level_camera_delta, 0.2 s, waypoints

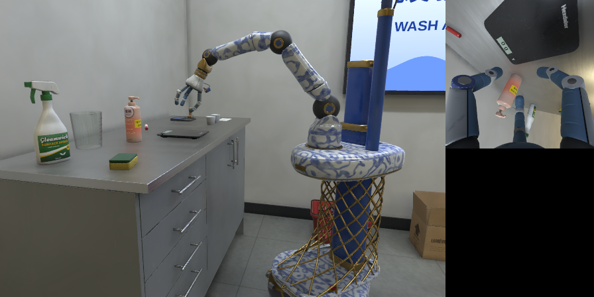R -184 121 1488, -50 86 -4, 25 11 -96, 66, tips 0 -41 146, 36 21 147, -36 20 147. Camera 1186, 0 22 98, 100 0 0

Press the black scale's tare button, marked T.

done
